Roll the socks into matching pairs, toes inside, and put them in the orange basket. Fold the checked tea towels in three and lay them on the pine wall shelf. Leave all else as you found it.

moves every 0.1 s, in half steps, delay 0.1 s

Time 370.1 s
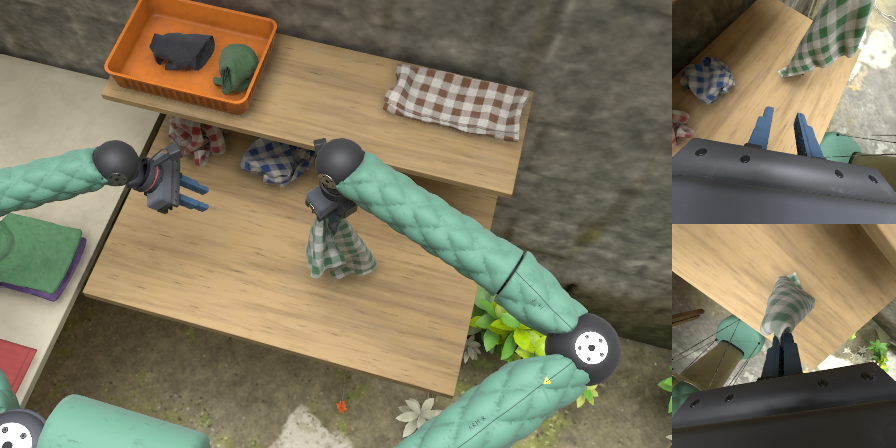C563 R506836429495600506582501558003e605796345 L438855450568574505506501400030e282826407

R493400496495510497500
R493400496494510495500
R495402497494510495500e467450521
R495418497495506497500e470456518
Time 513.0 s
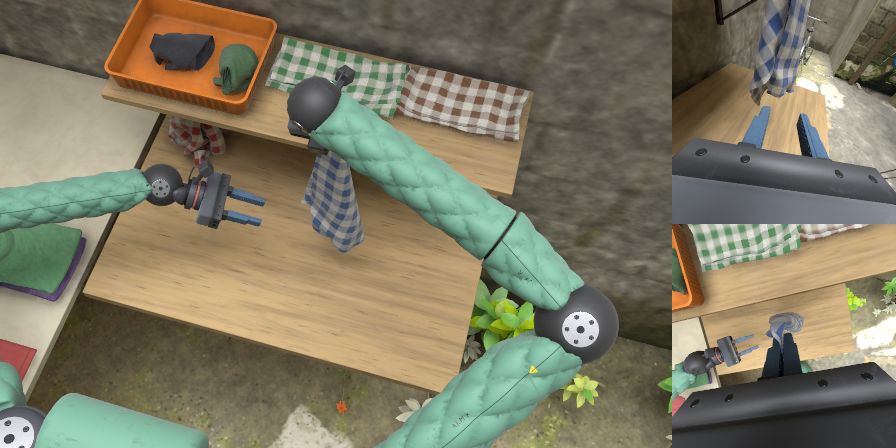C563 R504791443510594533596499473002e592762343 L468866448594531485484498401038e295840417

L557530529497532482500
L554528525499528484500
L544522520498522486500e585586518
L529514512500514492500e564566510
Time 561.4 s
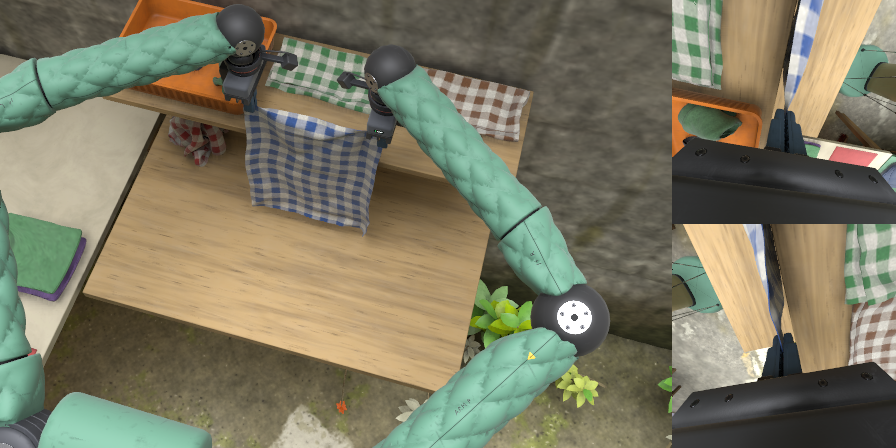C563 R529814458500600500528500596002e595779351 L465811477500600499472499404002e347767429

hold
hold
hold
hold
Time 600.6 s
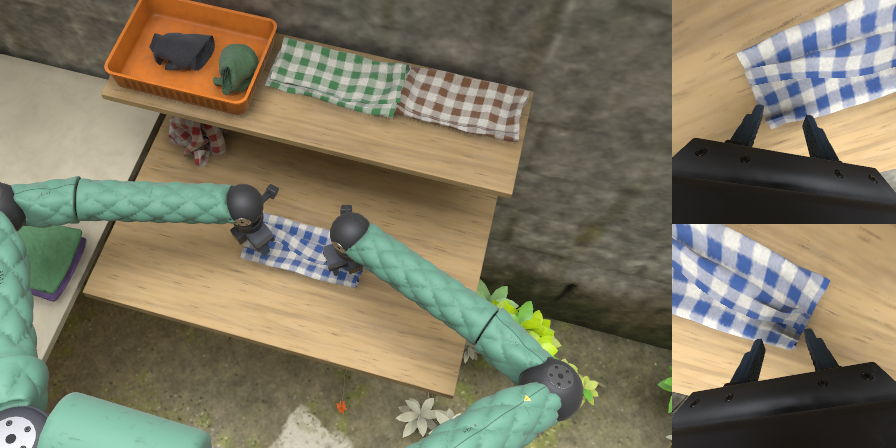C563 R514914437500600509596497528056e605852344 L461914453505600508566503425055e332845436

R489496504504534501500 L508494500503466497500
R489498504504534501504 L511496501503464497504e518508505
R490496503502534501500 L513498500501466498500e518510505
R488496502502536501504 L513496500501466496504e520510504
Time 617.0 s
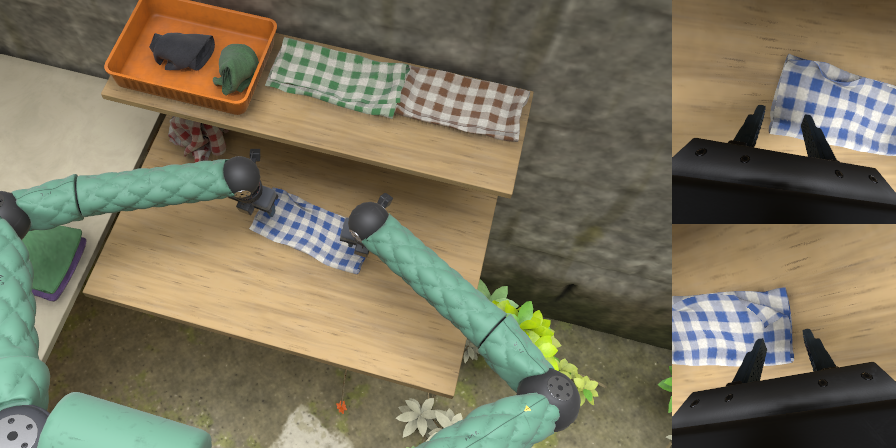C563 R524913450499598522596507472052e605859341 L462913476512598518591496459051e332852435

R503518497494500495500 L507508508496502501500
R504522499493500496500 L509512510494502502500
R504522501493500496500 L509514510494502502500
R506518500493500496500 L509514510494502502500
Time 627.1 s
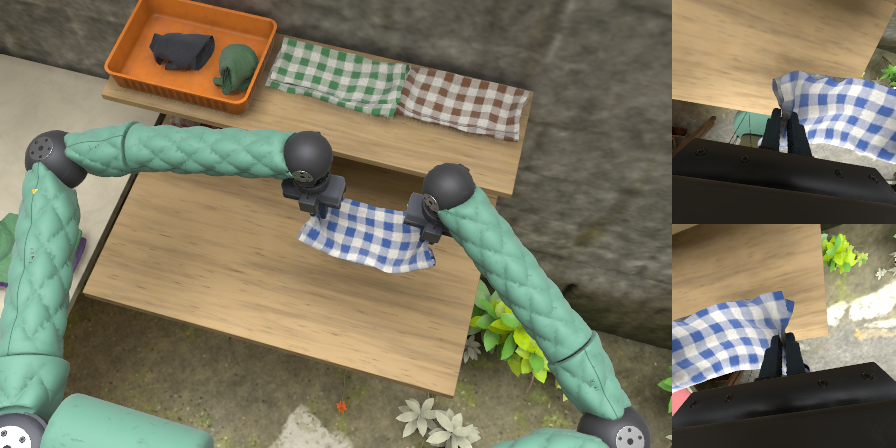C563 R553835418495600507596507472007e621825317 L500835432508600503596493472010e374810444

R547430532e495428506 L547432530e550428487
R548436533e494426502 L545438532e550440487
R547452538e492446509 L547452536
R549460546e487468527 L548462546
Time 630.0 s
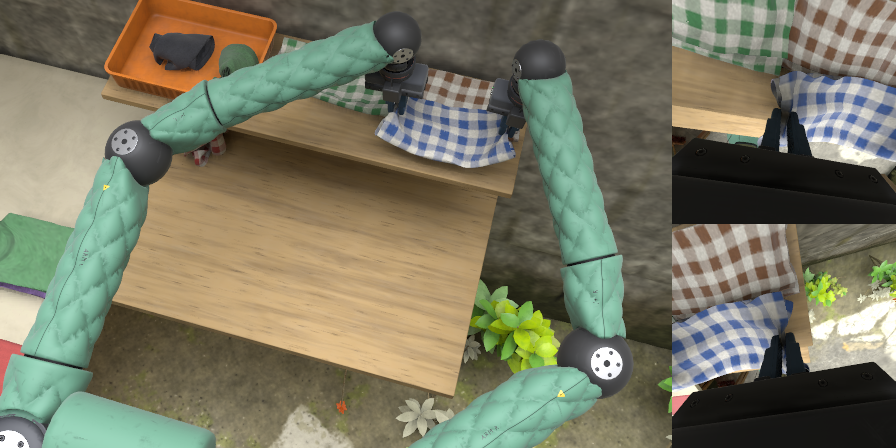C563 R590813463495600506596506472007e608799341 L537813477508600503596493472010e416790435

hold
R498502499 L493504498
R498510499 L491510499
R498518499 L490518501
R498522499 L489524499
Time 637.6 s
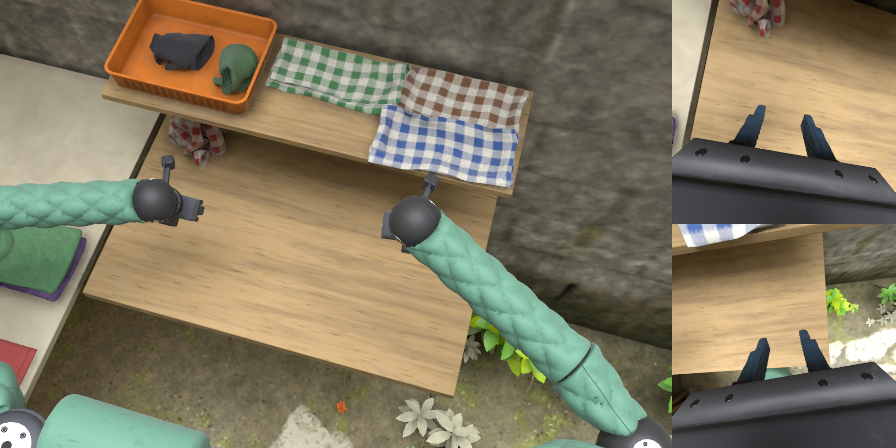C563 R542834417508592538599498484042e623810308 L424879459513589544596500471050e292827416

R462518486510490497500 L467548537510500497500
R463516488510488497500 L471544542
R465516490508488498500 L477540547506500498500
R465516490508488498500 L482538556506498498500
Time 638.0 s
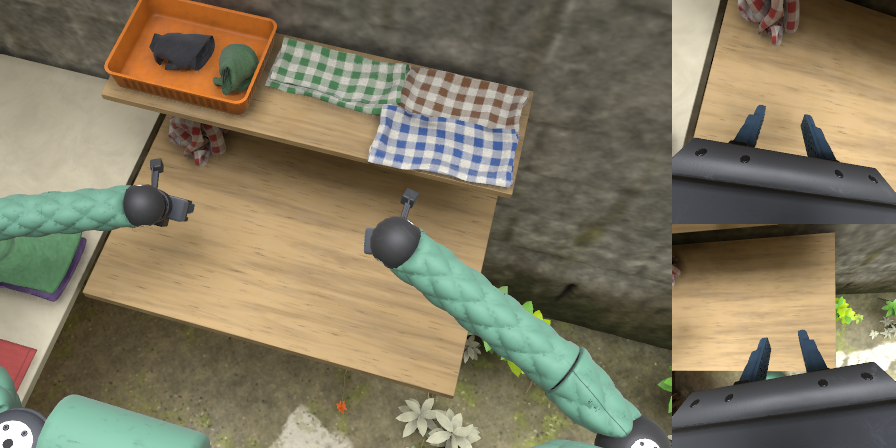C563 R534838415507589544600497492039e623812308 L416890467515586549596500471050e286832411

R465516488510488497500 L485534559506500498500
R467514489510488497500 L490530564506500498500e514512510
R469514488510490499500 L493526561e519510515
R474510491508492500500 L497518553504500499500e520506517
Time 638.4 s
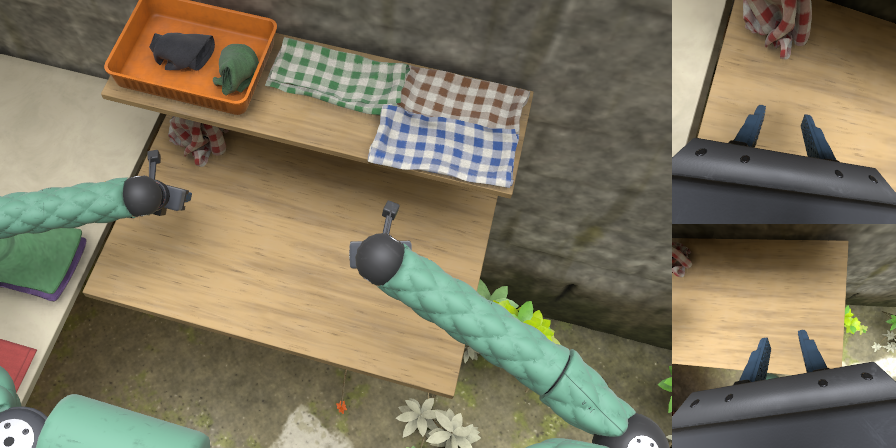C563 R528841414505587550600495499039e623814309 L413898478516584552596500471050e286835410

R481508493506492498500 L501510537504500499500
L502500520
R497498497
hold
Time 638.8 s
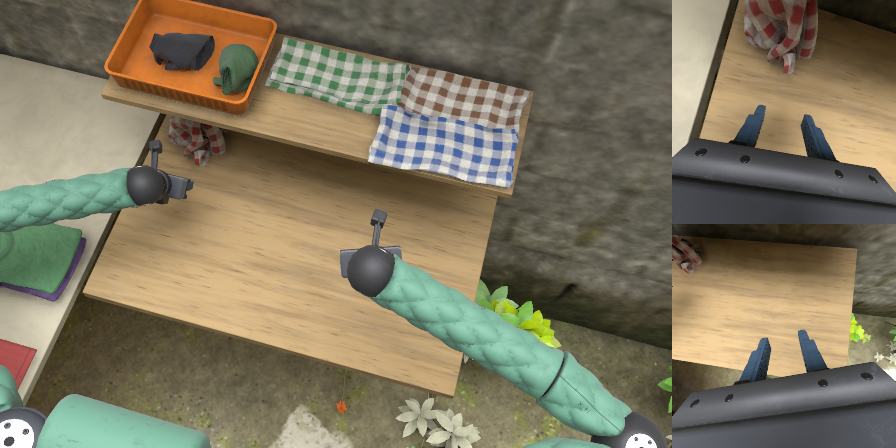C563 R523844413503584554600494505039e623815310 L413902489516583554596500472050e288836412

L499496498
hold
hold
R501498498 L502498499
R504500499 L504500501
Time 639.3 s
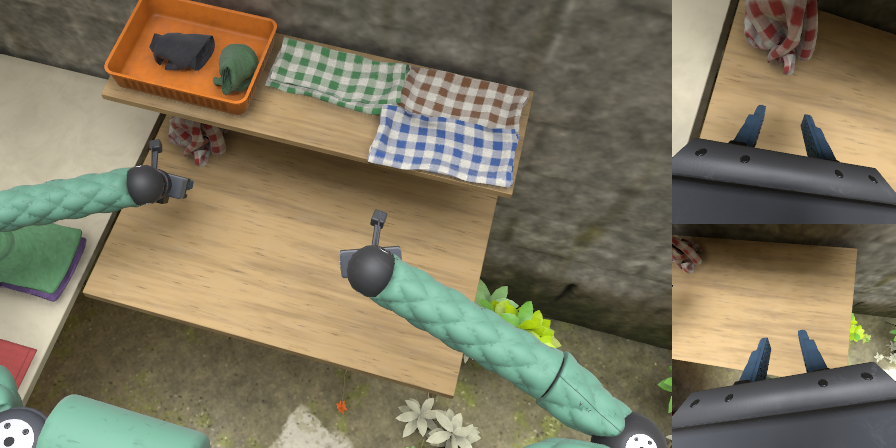C563 R523844412503584554600494505039e623815310 L413902489516583554596500472050e288836412

hold
hold
hold
L497502509500500500496
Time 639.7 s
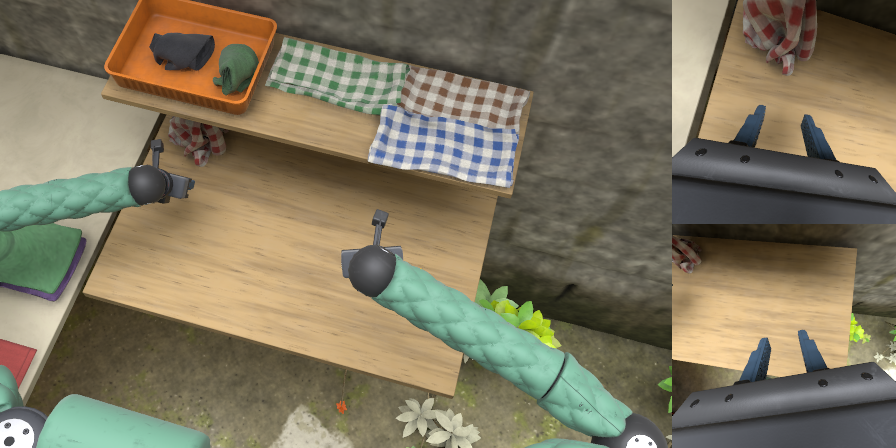C563 R524844413503584554600494505039e623815309 L413902489516583554596500472050e289836412

L495510525502500499489
L493522540
L492528550502500499489
L492532555502500499500
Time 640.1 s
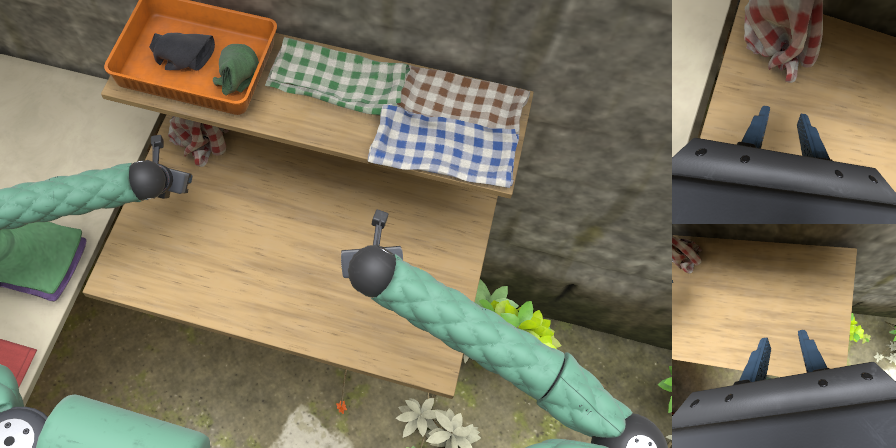C563 R524844413503584554600494505039e623815309 L412905496516582554596500472034e290838413

L490532557502500499493
L490530557504500499500e527510519
L489528553504500499497e527508519
L493522544e526514517
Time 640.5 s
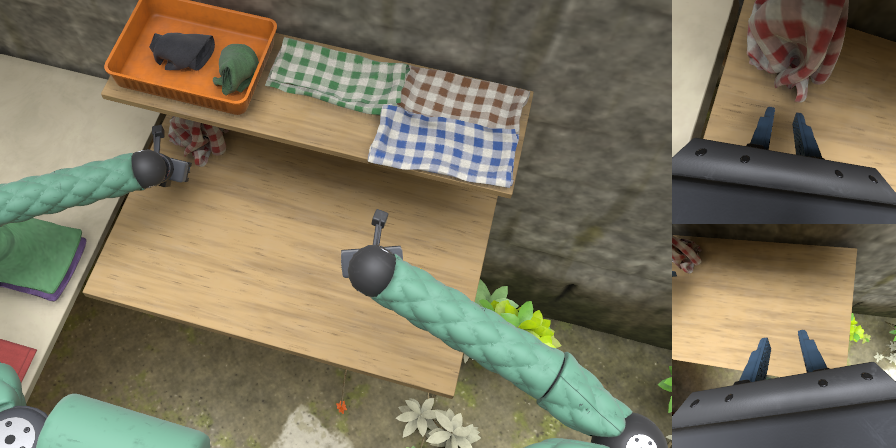C563 R524844413503584554600494505039e623815309 L410913508517581556596500472024e293840415

L495516531
L498506515
hold
hold
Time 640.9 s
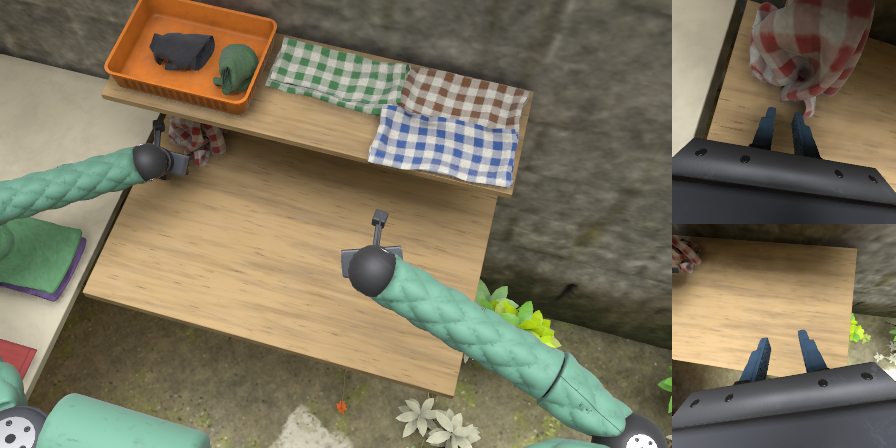C563 R524844413503584554600494505039e623815309 L409916514517581556596500472024e296842417

hold
hold
L499498498
L489496505498500501503
L472490517494500502500
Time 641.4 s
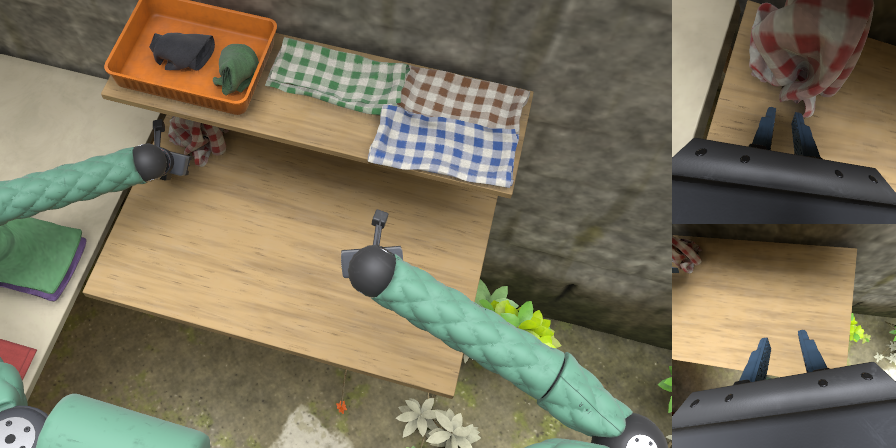C563 R524844413503584554600494505039e623815309 L409916514517581556596500472024e296842417

L460488527491500505504
L461492531489500505500
L467496535489500504500
L472498540489500504500e527494521
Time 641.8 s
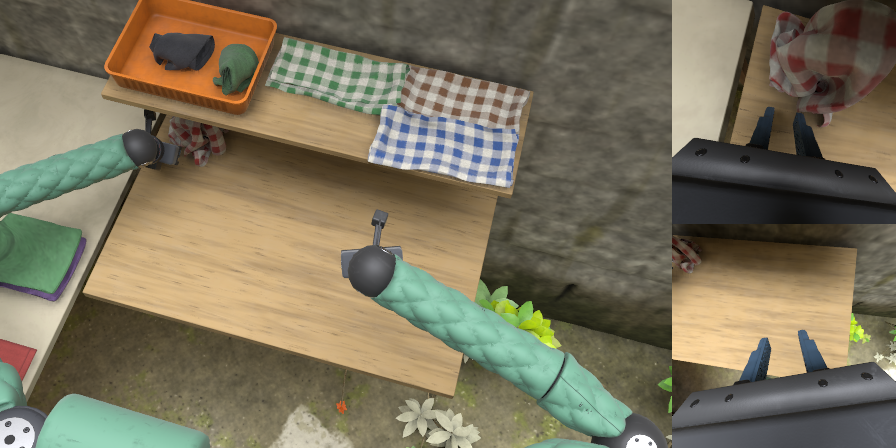C563 R524844413503584554600494505039e623815309 L402915520514585550596501472028e295840417

L480504544489500504500e535496525
L485508548489500504500e545502530
L490510536492500502503
L495502518
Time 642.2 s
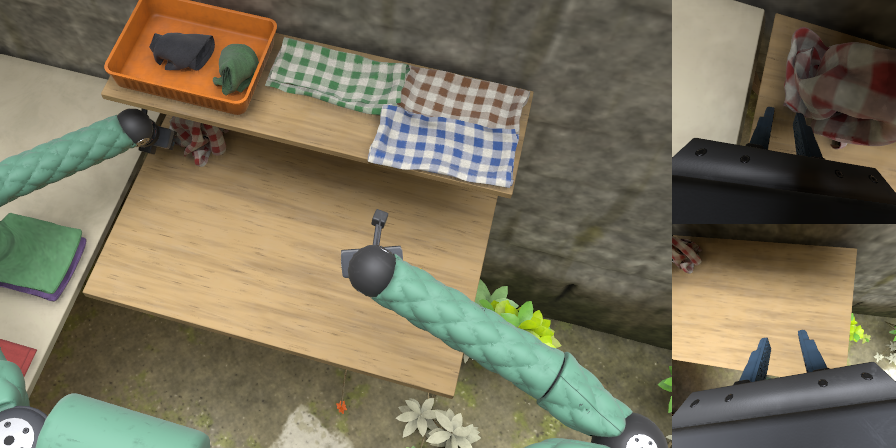C563 R524844413503584554600494505039e623815309 L398917530513589543596500472028e300839420

hold
hold
hold
hold
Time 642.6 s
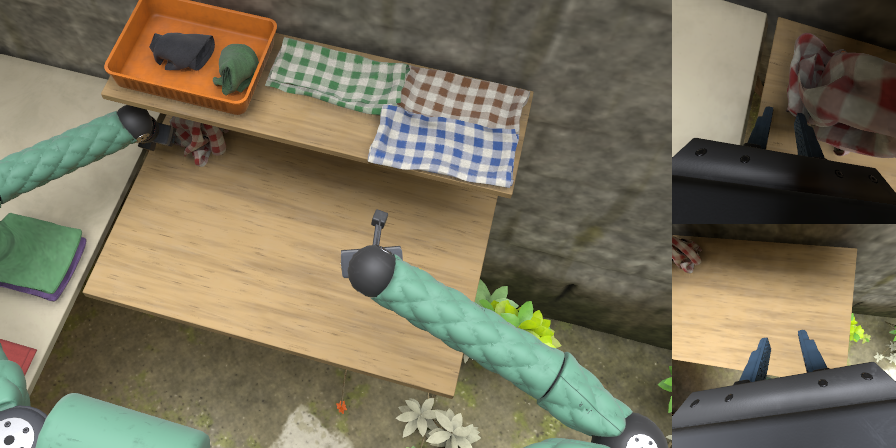C563 R524844413503584554600494505039e623815309 L397917531512590543596500472031e301839421

hold
L497500503498500501497
L494502508498500501496
L491506513497500503500
L488508516497498503497
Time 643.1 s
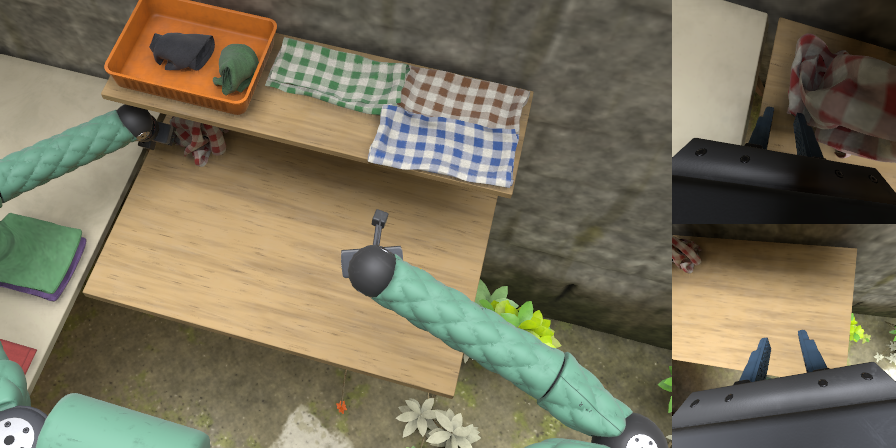C563 R524844413503584554600494505039e623815309 L397918532512590542596500472029e302839422

L491508517497498503500
L496508514497500503500
L502508512
L503506510
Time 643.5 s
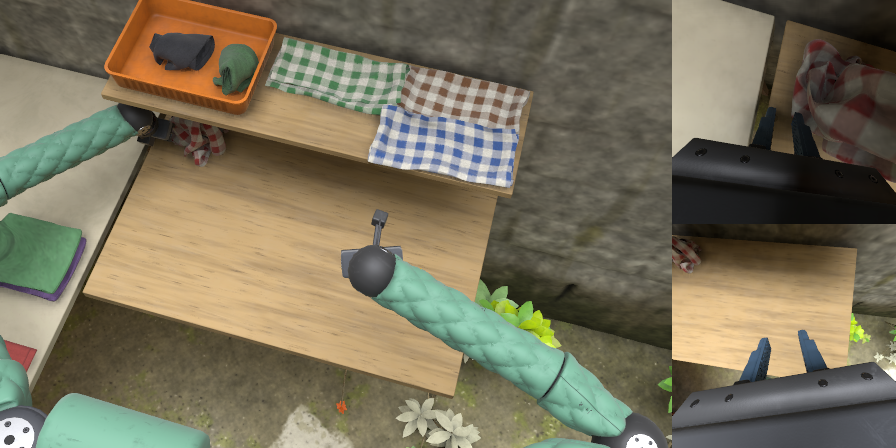C563 R524844413503584554600494505039e623815309 L395920536510591539596502472024e305840424

L504504507
L506502505
L506500500
L508498498
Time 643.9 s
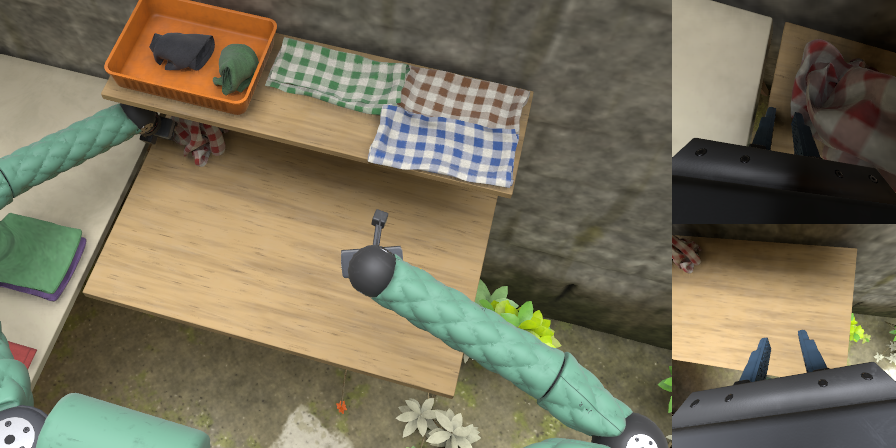C563 R524844413503584554600494505039e623815309 L396922538510592539596502472024e307841425

L511498495
L513498494
L513496494
L511496495
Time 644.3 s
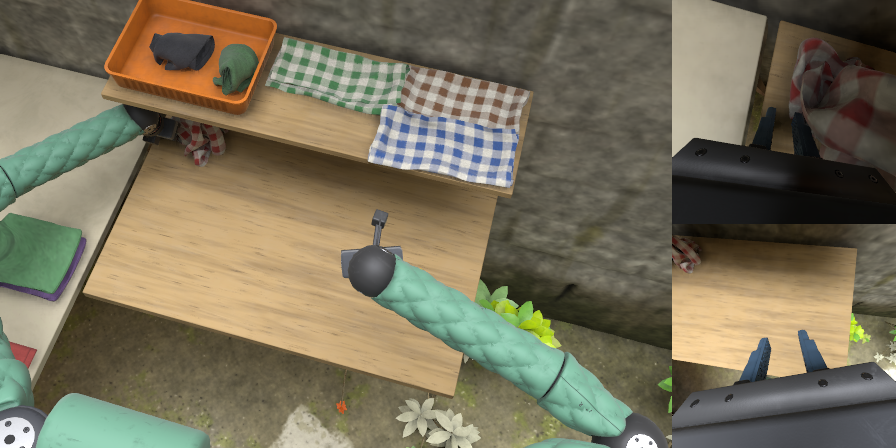C563 R524844413503584554600494505039e623815309 L398923538510592539596502472024e308842425

hold
hold
hold
hold
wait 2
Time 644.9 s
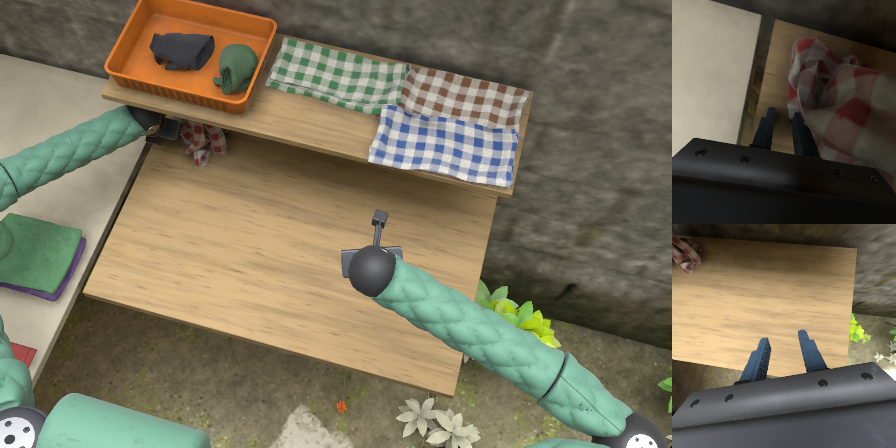C563 R524844413503584554600494505039e623815309 L399923537510591539596502472024e309842426

L499498498
hold
L499500498
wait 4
L494498495
L489498493
L484498490
L486498490
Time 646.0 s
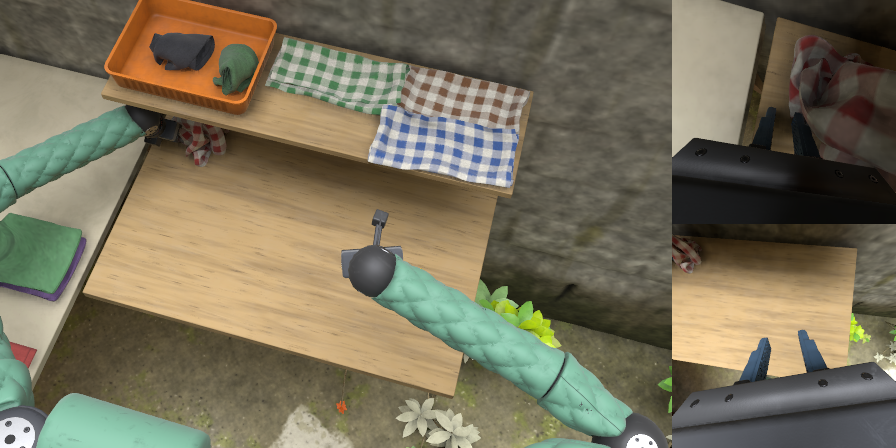C563 R524844413503584554600494505039e623815309 L398923537510591539596502472024e308842425

L487496491
L487496491
L487498491
L487500491
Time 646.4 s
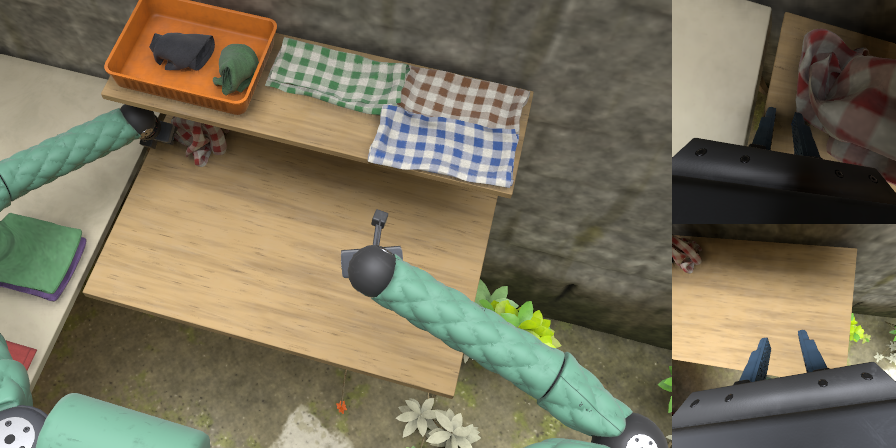C563 R524844413503584554600494505039e623815309 L395923535510591539596502472024e305842423

L487500491
L489500491
hold
L496500495
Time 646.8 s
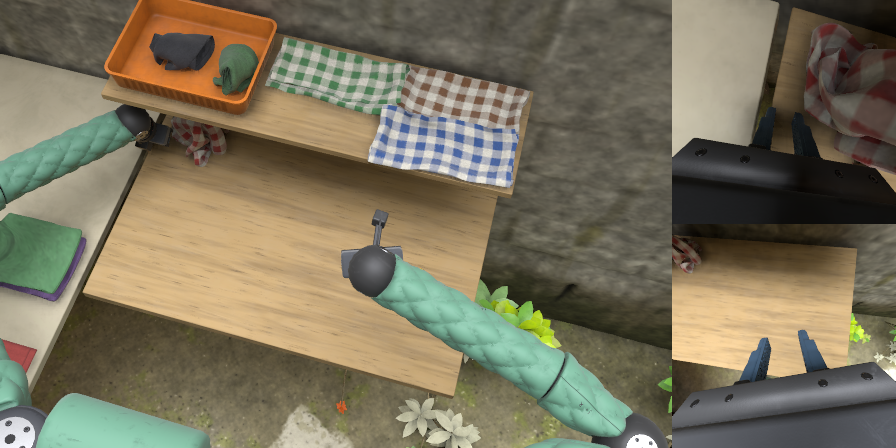C563 R524844413503584554600494505039e623815309 L393923534510591539596502472024e303842422

L497500497
hold
L496496495
L494488487500500500500
L495478476504500499500
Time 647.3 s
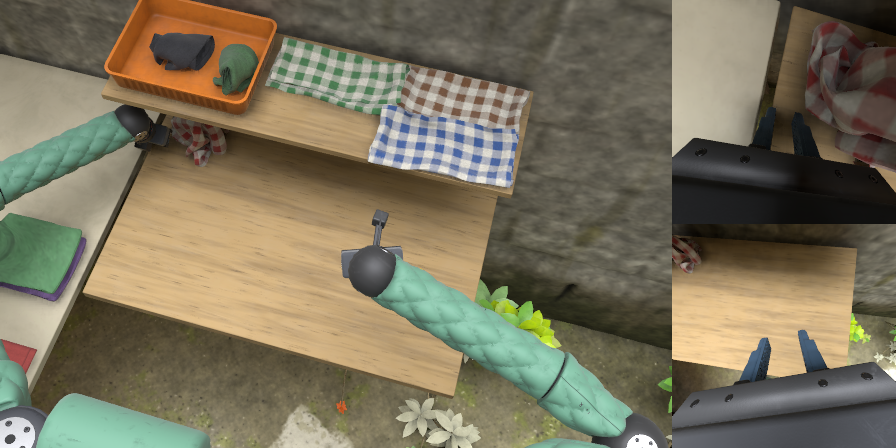C563 R524844413503584554600494505039e623815309 L393923533510591539596502472024e302842422

L496468466505500496500
L499464456507500496504
L504468451507500496500
L512478450508500498508
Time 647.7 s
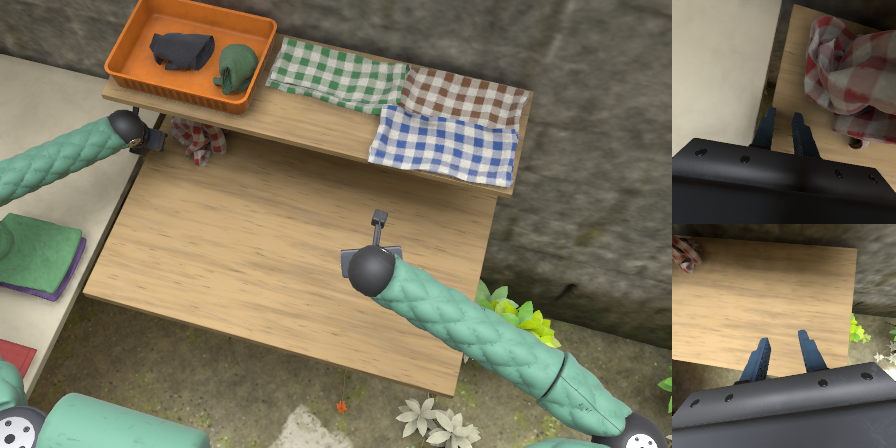C563 R523844413503584554600494505039e623815309 L392919528511590542596501472024e296840417

L523484447508500498500
L536488445508500498503e498498499
L542490452508500498500
L545490463508500498500
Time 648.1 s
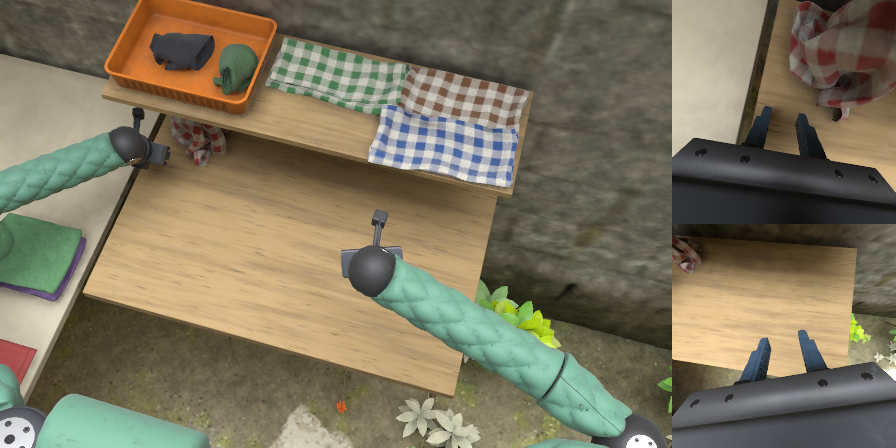C563 R524844413503584554600494505039e623815309 L396915516513587548596500472035e291839414

L549494475506500498500
L549496481504500499504
L550496485
L552496484502500499500
